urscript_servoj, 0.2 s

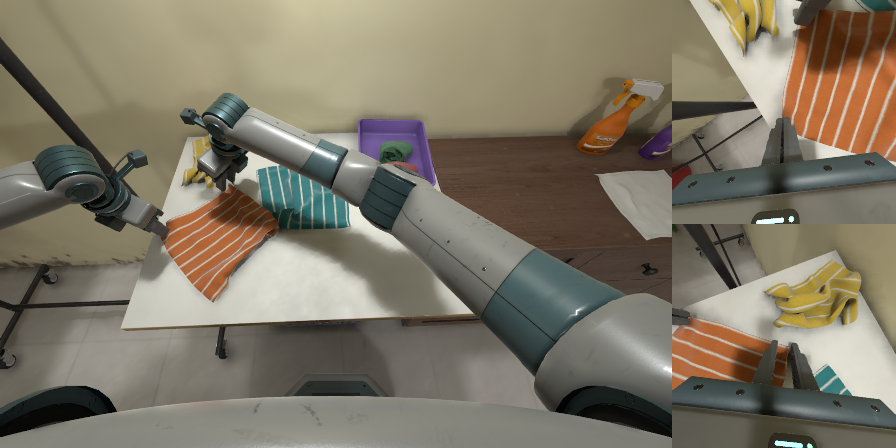R joints 61 -15 -66 62 45 -77 7, 647 290 864, 22 35 -91, 86 -51 2, 24. L joints 48 72 -64 125 60 -78 29, 500 413 860, 24 3 -97, -37 -92 -12, 2. Torso joints 732. Base. Head 0 56. Camera 126 4 1445, 56 0 -83, 0 -100 0
servoj([1.0603, -0.2623, -1.1599, 1.0780, 0.7939, -1.3360, 0.1283]) # right
rq_move(208) # right
servoj([0.8417, 1.2624, -1.1181, 2.1751, 1.0463, -1.3610, 0.5129]) # left
rq_move(252) # left
set_torso([0.732])
set_base([0.000, 0.000, 0.0000])
set_head([0.0004, 0.9774])

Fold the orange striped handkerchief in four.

servoj([1.0783, -0.2052, -1.1254, 1.2151, 0.8305, -1.4171, 0.1477]) # right
rq_move(202) # right
servoj([0.8421, 1.2618, -1.1181, 2.1760, 1.0452, -1.3628, 0.5145]) # left
rq_move(255) # left
set_head([0.0029, 0.9746])
